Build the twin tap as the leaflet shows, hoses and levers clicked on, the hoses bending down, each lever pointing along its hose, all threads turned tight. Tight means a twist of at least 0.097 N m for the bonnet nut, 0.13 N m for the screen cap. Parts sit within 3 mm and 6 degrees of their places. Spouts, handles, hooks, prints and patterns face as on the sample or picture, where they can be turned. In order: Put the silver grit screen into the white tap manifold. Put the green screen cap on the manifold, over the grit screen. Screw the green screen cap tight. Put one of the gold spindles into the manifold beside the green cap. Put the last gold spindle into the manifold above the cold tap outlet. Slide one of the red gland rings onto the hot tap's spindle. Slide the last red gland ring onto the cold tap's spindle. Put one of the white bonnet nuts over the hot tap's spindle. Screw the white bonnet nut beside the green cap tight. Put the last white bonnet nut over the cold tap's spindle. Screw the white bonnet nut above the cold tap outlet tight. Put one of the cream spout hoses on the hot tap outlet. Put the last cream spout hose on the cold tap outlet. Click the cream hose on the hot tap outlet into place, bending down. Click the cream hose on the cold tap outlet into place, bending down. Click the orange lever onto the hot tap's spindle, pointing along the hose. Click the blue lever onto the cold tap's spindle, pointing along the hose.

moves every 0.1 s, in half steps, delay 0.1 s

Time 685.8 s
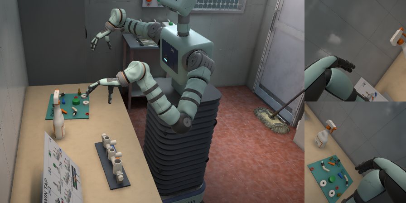C529 R439653657500600500409500459080t513490603i518589604m503590605e460637736 L460659525465593487592537516081t513510603i518411604m503410605e545677520

L638502442521476468500e628426449
L620492466515480469500e605420463
L599486484512484473500e584422477
L578486497508486477500
L558488503504490480500
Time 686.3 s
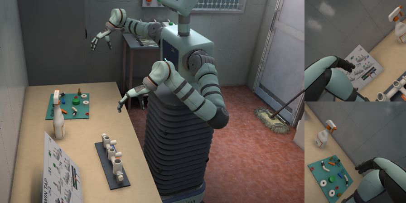C529 R439653657500600500409500459080t513490603i518589604m503590605e460638736 L493659514491600498593509537081t513510603i518411604m503410605e577658508

L539490505503494486500
L520492502501496492500
hold
hold
hold
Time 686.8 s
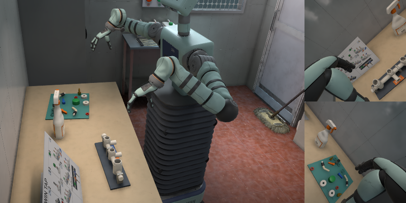C529 R439653657500600500409500459080t513490603i518589604m503590605e460638736 L500658514500600500591500541081t513510603i518411604m503410605e585649506

hold
L502496502
L504494504
hold
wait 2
R502500502e500494502 L502500502e502496500
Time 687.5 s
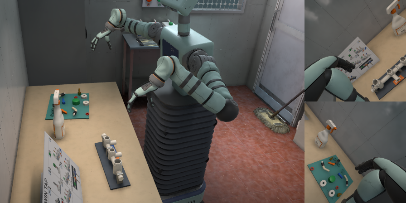C529 R439653657500600500409500459080t513490603i518589604m503590605e460638736 L500657515500600500591500541081t513510603i518411604m503410605e585648506

R500510500e509472513 L500510500e518474498
R500524500e514464519 L500524500e526464498
R500536502500500500500e511478517 L502536500502500500500e522478500
R500548502e509498511 L500548502e514500501
R498550500e507508507 L498550500500500500500e508516499
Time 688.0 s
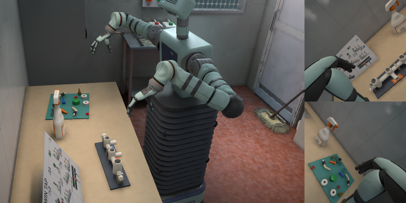C529 R439659657500600501409500459080t513490603i518589604m503590605e462632739 L500663514501600500591499541081t513510603i518411604m503410605e589643506

R500544500e504514506 L500544500e504526500
R502536502500500498500e502516502 L502538502500500500500e500532500
R504534502e492538499 L504534502e496538496
R502532500e484560495 L502528502e496536498
R494546499500500498500e475578492 L502534502e496538498
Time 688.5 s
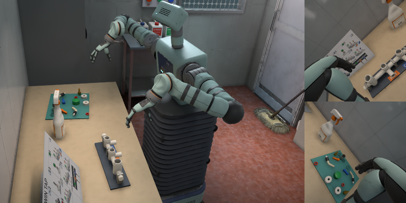C529 R439672656501600501409501459080t513490603i518589604m503590605e463638740 L500677514501600501591499541081t513510603i518411604m503410605e591651506

R492552499502500496500e475570492 L502536502e496542496
R492550499502500496500e481554492 L502528502e496538498
R492556499504500496500e481552492 L504530502e496540498
R492556497503500494500e479550492 L504530502e494542497
R492548497501500494500e483546493 L502522502e494538499
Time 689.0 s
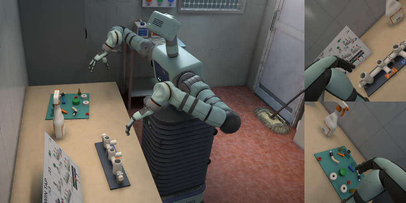C529 R436687656505600503409505459080t513490603i518589604m503590605e457655738 L500686514501600501591499541081t513510603i518411604m503410605e590663506

R494534499e488536495 L504512502e494532499
L504500504498500502500e498512500
hold
hold
hold
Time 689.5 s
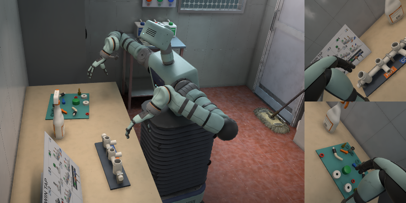C529 R435694655507600503409508459080t513490603i518589604m503590605e455661737 L500689515500600500591500541081t513510603i518411604m503410605e590670506

R500502502
hold
hold
Ri501500500m501500500
Ri502500500
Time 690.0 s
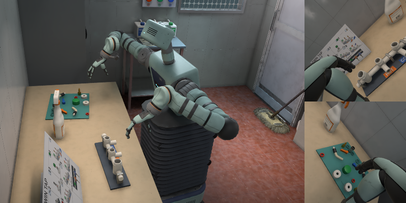C529 R435695655507600503409508459080t513490603i518589604m503590605e455661737 L500690515500600500591500541081t513510603i518411604m503410605e590669506

Rm502500500
hold
hold
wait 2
R492498495500496500500t500502501i500498501m500497500 L502486502
R479498486500494500500t500506502i500494502 L502472502
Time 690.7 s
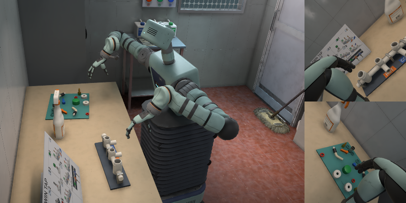C529 R435695655507600503409508459080t513490603i520589604m506590605e455661737 L500690515500600500591500541081t513510603i518411604m503410605e590669506

R460498473500490500500t500502501i500496501m500498500 L500452500
R442500461500484502500t500505500i500493500m500494500 L500434500
R426502450498480504500t500510500i500491499m500489500e449568442 L500418500
R417504443496476504500i500490499m500488500e452572432 L500408502
R415510441496476504500t500508499i500489500m500488500e458570427 L502414502
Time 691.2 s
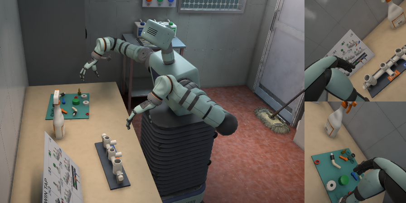C529 R422695646506600504415508448071t513497605i520579606m505582605e445672727 L500675514500600500591500541081t513510603i518411604m503410605e587662505

R415516443497476506500t500506499i500494500m500488500e466564425 L502426502
R415524443497476506500t500509499i500494500m500495500e471560424 L502446502
R415526443496478504500t500504500i500496500m500496500e477554420 L502464502
R417530443496478504500t500504500m500498500 L502484502502500498500
R419530447497478506500t500505500i500498500m500497499
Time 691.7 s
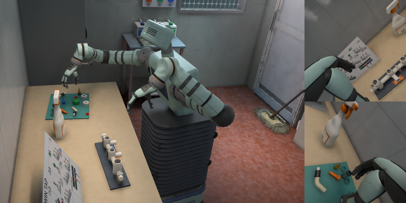C529 R398701629504600503429505430045t513510604i520567605m505568605e436688707 L500658515500600500591500541081t513510603i518411604m503410605e582653505

R430536456497482506500t501514498i500494499m500493498 L502498502500500500500
R447540464496486504500t500501500i500499500m500499500
R466540477498490504500i500501500m500502501
R481538490498494502500
R492530499498498502500t500498500
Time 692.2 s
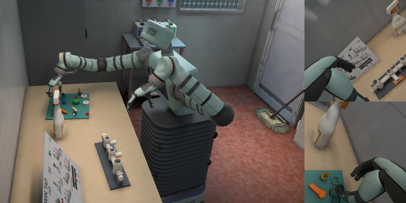C529 R381711618501600502441502420036t513515604i520564605m505564605e434695691 L500658514501600500591499541081t513510603i518411604m503410605e582653505

R498516502
R502506502
hold
hold
hold
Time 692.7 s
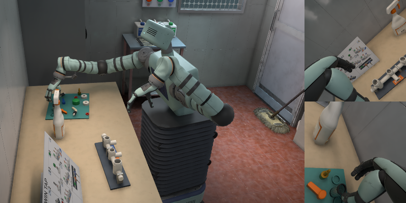C529 R380716617500600501441501419040t513513604i520565605m505566605e435697690 L500658514501600500591499541081t513510603i518411604m503410605e582653505

hold
L502496502
R502494504
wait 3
R500502502
R498510502
R498522502
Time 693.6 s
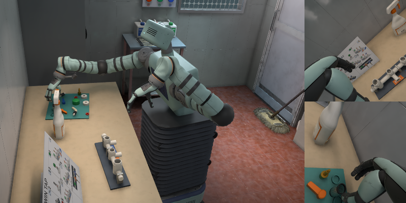C529 R380716617500600501441501419040t513513604i520565605m505566605e435697690 L500658514501600500591499541081t513510603i518411604m503410605e582653505

R498532500498500500500
R500534502
R500532502
R502522502
R502512502
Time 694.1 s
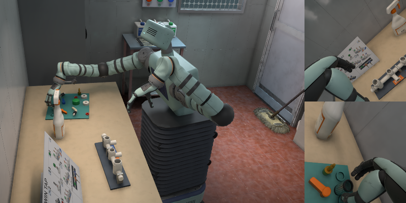C529 R379725617500600500441500419040t513513604i520565605m505566605e437702690 L500658514501600500591499541081t513510603i518411604m503410605e582653505

hold
hold
hold
Rt500505500i500495500m500495500
hold
Rt500505500m500495500
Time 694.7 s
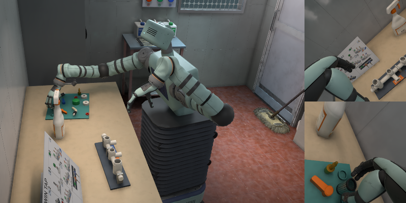C529 R379727617500600500441500419035t513515604i520563605m505563605e437703690 L500658514501600500591499541081t513510603i518411604m503410605e582653505

Rt500504500i500496500m500495500
Rt500504500i500496500m500495500
Ri500496500m500495500
Rt500504500i500496500m500495500
Rt500504500i500496500m500495500
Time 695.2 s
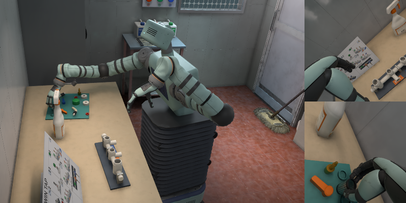C529 R379727617500600500441500419023t513521604i520557605m505556605e437703690 L500658514501600500591499541081t513510603i518411604m503410605e582653505

Rt500499500i500496500m500495500
Rt500503499i500499500m500498499
Rt500510497i500498499m500497498
Rt501518495i499496498m500495497
Ri499494498m500493497
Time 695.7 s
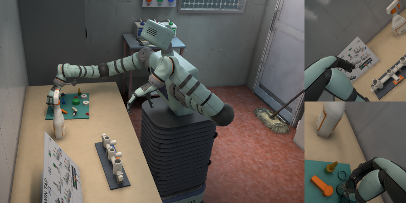C529 R379727617500600500441500419019t513522604i520555605m505553605e437703690 L500658514501600500591499541081t513510603i518411604m503410605e582653505

Ri499493498m499492497
Ri499492498
hold
hold
R502492502
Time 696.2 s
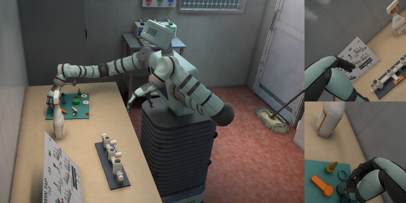C529 R379727617500600500441500419017t513524604i520554605m505553605e437703690 L500658514501600500591499541081t513510603i518411604m503410605e582653505

R502484502
R502468502
R502452502
R502434504
R504420504
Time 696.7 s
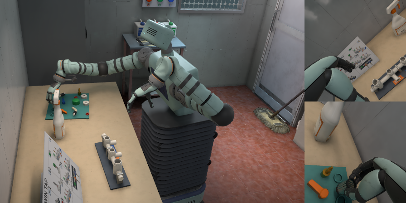C529 R379719617500600500441500419017t513524604i520554605m505553605e436700690 L500658514501600500591499541081t513510603i518411604m503410605e582653505

R518420502
R533426505
R549434508e495480512
R561442509
R561454509
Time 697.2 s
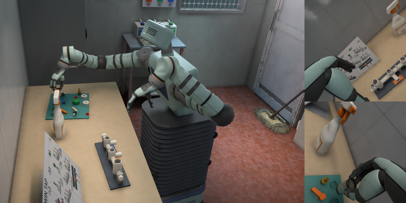C529 R387700618500600500441500419017t513524604i520554605m505553605e433691693 L500658514501600501591499541081t513510603i518411604m503410605e582653505

R557462507
R543472506
R527482506
R512490503
R504496502
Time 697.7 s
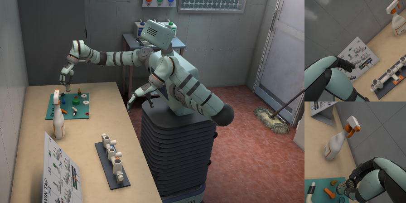C529 R399692620500600500441500419017t513524604i520554605m505553605e433686698 L500658514501600500591499541081t513510603i518411604m503410605e582653505

hold
hold
hold
B498506502
B495516504
B491527507
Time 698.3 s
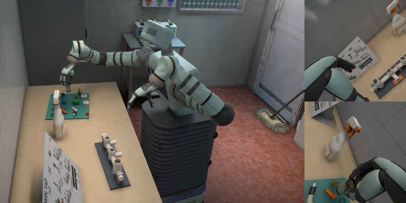C529 R399693618501600500442500419017t513524604i520554605m505553605e433686697 L501657514501600500591499541081t513510603i518411604m503410605e582653504

B488537510
B485546512
B482553513
B481558515
B480560516
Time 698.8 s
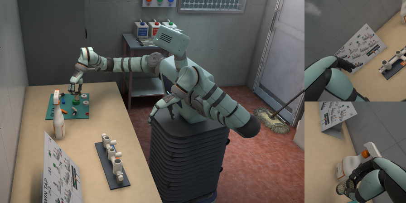C529 R418692593500600500445500416017t513524604i520554605m505553605e447686676 L524658492501600500589499545081t513510603i518411604m503410605e603653489

B480560516
B480559515
B482555514
B484550513
B486541511
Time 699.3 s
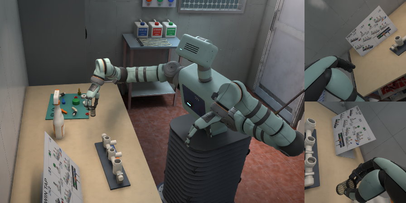C529 R445692560500600501450500413017t513524604i520554605m505553605e468686645 L556658466500600501586499550081t513510603i518411604m503410605e635653467

B489532509
B493522506
B497511503
hold
hold
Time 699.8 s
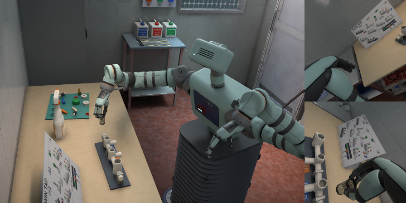C529 R456692547500600501452501412017t513524604i520554605m505553605e479686630 L570658456500600501585499552081t513510603i518411604m503410605e651652457

Rt500514496m501493497
hold
hold
hold
hold
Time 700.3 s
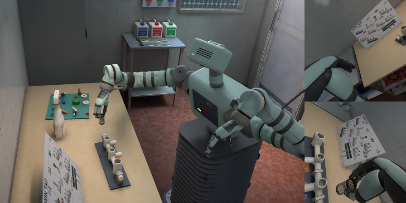C529 R456692547500600500452500412017t513523604i520554605m506553605e479686630 L569658456500600501585499552081t513510603i518411604m503410605e651653457

hold
hold
R507496491500504500500
R514496477500510500500
R524498456500518500500
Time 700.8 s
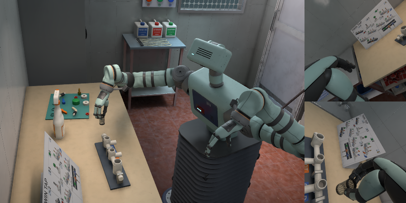C529 R456692546500600500450501413017t513523604i520554605m506553605e479685629 L569658456500600500585499552081t513510603i518411604m503410605e651653457

R533498437500524500500
R542496422500530500500
R547496412498534502500e502482407
R548498408498536502500e511482399
R548500408498536500500e519478394
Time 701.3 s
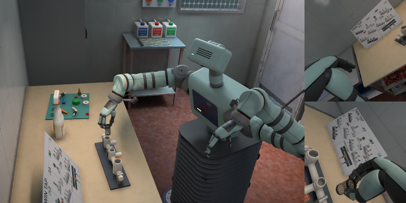C529 R466693525500600501429501430017t513523604i520554605m506553605e478681612 L569658456501600500585499552081t513510603i518411604m503410605e651653457

R548500408498536500500
R547504414500534500500
R538512429500528502500
R531520445498522502500
R519528466498514500500
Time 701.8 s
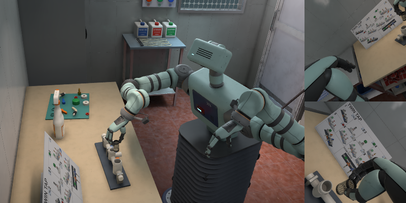C529 R478695502500600501411500454017t513523604i520554605m506553605e486673585 L569658456500600501585499552081t513510603i518411604m503410605e651653457

R509530485498508500500
R504524498
R502514502t502514496i498492498
R502506504
hold
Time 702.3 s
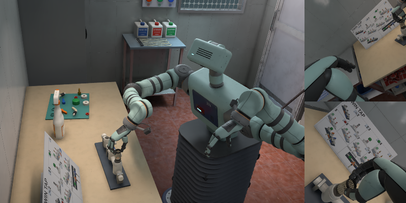C529 R480702498500600500409500459017t513523604i520554605m506553605e489676580 L569658456500600501585499552081t513510603i518411604m503410605e651653457

hold
hold
R500500502
R500504502
R500508504
R500508504
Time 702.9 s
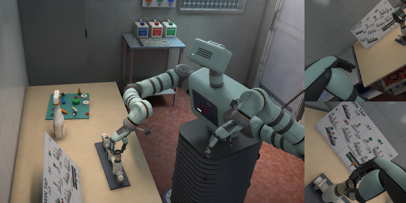C529 R480703498500600500409500459017t513523604i519554605m506553605e489677580 L569658456500600501585499552081t513510603i518411604m503410605e651653457

R500508504
R502508502
R502506502
R502508504
R502508504
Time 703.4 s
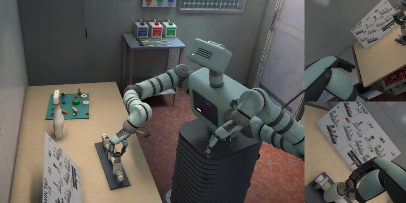C529 R480706498500600500409500459017t513523604i519554605m506553605e489679580 L569658456500600501585499552081t513510603i518411604m503410605e651653457

R500508504
R500508502
R502508502
R502508504
R500508504
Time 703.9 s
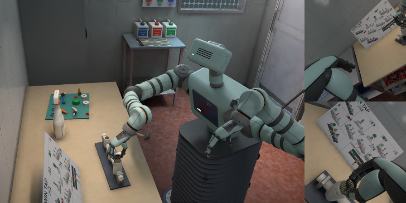C529 R480709498500600500409500459017t513523604i519554605m506553605e490681580 L569658456500600501585499552081t513510603i518411604m503410605e651653457

R500508502
R502508502
R502506504
R502506502
hold
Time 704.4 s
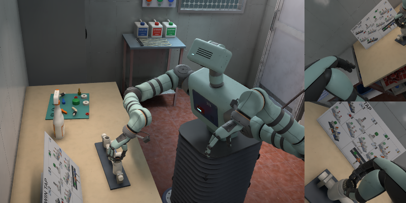C529 R480712498500600500409500459017t513523604i519554605m506553605e490682581 L569658456500600501585499552081t513510603i518411604m503410605e651653457

hold
hold
Rt500507499i500496499m500496499
Rt501500500i500499500m500499500
Rt500499500i500501500m500501500
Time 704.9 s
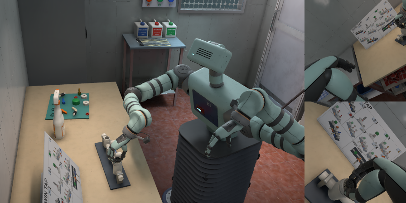C529 R480713498500600500409500459018t513522604i520554605m506553605e490683581 L569658456500600501585499552081t513510603i518411604m503410605e651653457

Rt500499500i499502500m500502500
Rt500499500i499503500m500503500
R500498504t500498500i500503500m500503500
Rt500494500i500507500m500509500
Rt500495500i501506500m500510500
Rm500506500
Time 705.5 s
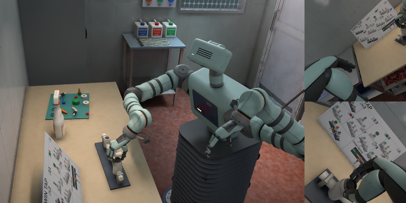C529 R480713498500600500409500459027t513519604i519559605m506558605e490683581 L569658456500600501585499552081t513510603i518411604m503410605e651653457

Rm500501500
hold
hold
R502490502
R500484504
R499474508
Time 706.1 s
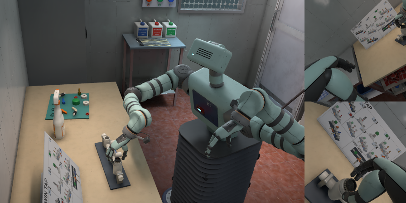C529 R480713498500600500409500459035t513516604i520563605m506564605e490683581 L569658456500600501585499552081t513510603i518411604m503410605e651653457

R495464514t500499500i500501500m500501500
R487462531
R476466550t500497500i500503500m500502500
R466478571m500502500
R457488584
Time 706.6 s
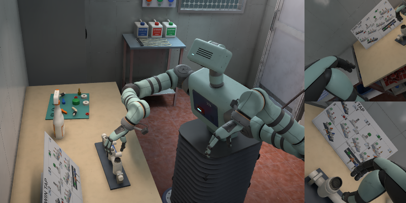C529 R476705504500600500409500459037t513514604i520564605m506565605e486679586 L569658456500600501585499552081t513510603i518411604m503410605e651653457

R454494592t500497500i500503500m500503500
R452496594i500502500
R452498594t500496500i500504500m500504500
R454498594t500498500i500502500m500502500
R454498594t500496500i500504500m500504500e495512587
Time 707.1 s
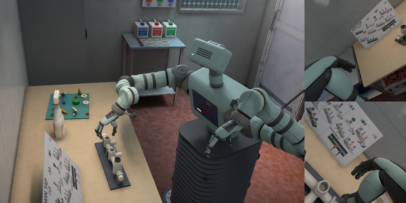C529 R464703528499600500409499459045t512510604i520568605m506569605e478681610 L569658456500600501585499552081t513510603i518411604m503410605e651653457

R452498596t500498500i500502500m500502500e501512586
R452498594t500496500i500504500m500503500e507506584
R452498594i500502500e511502581
R454502594i500502500m500502500
R454506592
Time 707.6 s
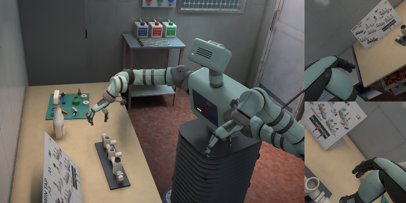C529 R450704554500600500409500459054t512506604i520573605m506573605e479682635 L569658456500600501585499552081t513510603i518411604m503410605e651653457

R452504592
R452506594
R454508594
R454508592
R456506592
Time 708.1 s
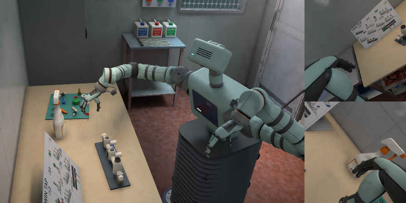C529 R436706580500600500409500459056t512505604i520574605m506574605e486681656 L569658456500600501585499552081t513510603i518411604m503410605e651653457

R454506592e525498540
R454508592
R454508592
R454508592
R454508594
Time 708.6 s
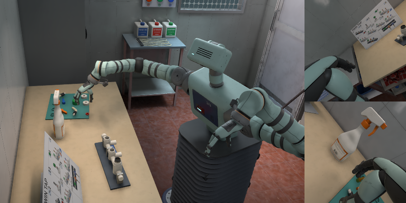C529 R423709605500600500409500459056t512505604i520574605m506574605e493678669 L569658456500600501585499552081t513510603i518411604m503410605e651653457

R456508592
R456506592
R455506590
R457510586
R464518573
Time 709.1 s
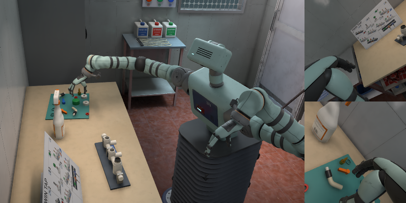C529 R410711630500600500409500459056t512505604i520574605m506574605e496679672 L569658456500600500585499552081t513510603i518411604m503410605e651653457

R473526557502500500500
R483530536
R493532517
R499524506
R502514502
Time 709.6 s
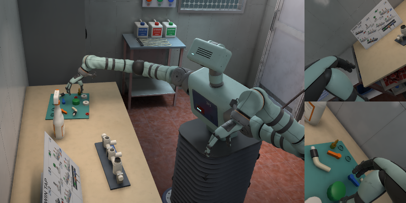C529 R402719644500600500409500459056t512505604i520574605m506574605e494683669 L569658456501600500585499552081t513510603i518411604m503410605e651653457

R502504500
hold
hold
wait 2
R504496498
hold
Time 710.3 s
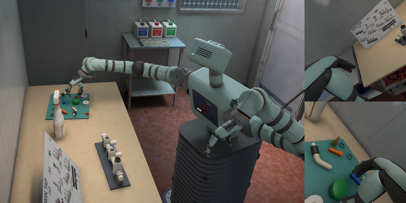C529 R402722644500600500409500459056t512505604i520574605m506574605e494684669 L569658456501600500585499552081t513510603i518411604m503410605e651653457

hold
R504496500
hold
hold
R502504502
R502512502
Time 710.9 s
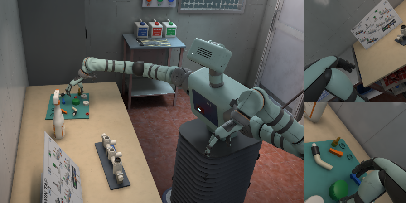C529 R403722644500600500409500459056t512505604i520574605m506574605e494684669 L569658456501600500585499552081t513510603i518411604m503410605e651653457

R502524500
R502534500
R502538500
R502534500498502500500
R504524500
